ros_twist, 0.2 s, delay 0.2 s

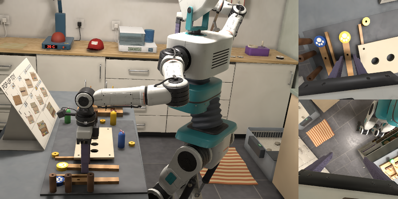R 346 -372 312, 0 0 -100, 0 100 0, 128. L 101 666 22, 0 0 -100, 63 -77 0, 39. Base. Camera -689 1448 693, 53 -77 -35, -81 -58 7

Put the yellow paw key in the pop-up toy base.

right_twist: {linear: {x: 0.000, y: 0.000, z: 0.000}, angular: {x: 0.00, y: 0.00, z: 0.00}}
right_gripper: {position: 0.128}
left_twist: {linear: {x: 0.000, y: 0.000, z: 0.000}, angular: {x: 0.00, y: 0.00, z: 0.00}}
left_gripper: {position: 0.000}
cmd_vel: {linear: {x: 0.000, y: 0.000}, angular: {z: 0.00}}
